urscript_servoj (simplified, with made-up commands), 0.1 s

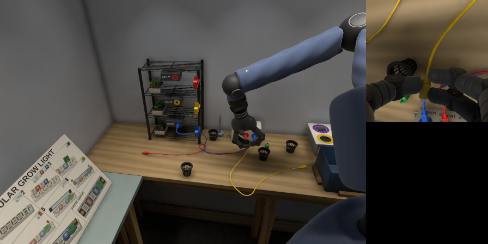R joints 127 27 -130 111 -78 25 113, 687 -243 81, -11 -28 -95, 65 71 -29, 5, tips 0 -17 159, 15 10 159, -15 12 160. Torso joints 577. Base. Camera -54 334 820, 79 -27 -55, -35 -94 -5
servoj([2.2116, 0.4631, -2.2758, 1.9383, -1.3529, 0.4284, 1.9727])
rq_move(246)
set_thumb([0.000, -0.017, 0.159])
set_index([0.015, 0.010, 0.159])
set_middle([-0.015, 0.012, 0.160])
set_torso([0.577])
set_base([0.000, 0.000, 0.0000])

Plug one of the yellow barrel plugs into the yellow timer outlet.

servoj([2.1683, 0.3615, -2.3035, 1.8093, -1.3542, 0.4339, 1.7995])
rq_move(255)
set_thumb([0.000, -0.003, 0.149])
set_index([0.015, 0.001, 0.153])
set_middle([-0.015, -0.001, 0.153])
set_torso([0.579])
set_base([0.000, 0.000, 0.0002])
